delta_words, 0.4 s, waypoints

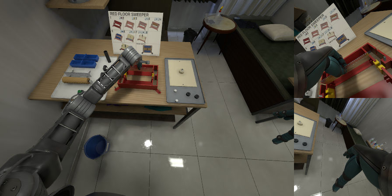R 480 366 79, 0 100 -1, 58 1 81, 96, tips 15 -12 123, 21 106 124, 4 106 125, -13 107 122. L -55 520 533, 0 100 6, -7 6 -100, 0, tips 15 -41 124, 24 -55 125, 7 -55 124, -10 -43 56. Base. Head 19 61. Camera 1443, 0 88 48, 100 0 0

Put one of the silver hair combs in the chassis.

R right 0 L down 6t501493497i499503499m500504498r500501501 B500500500
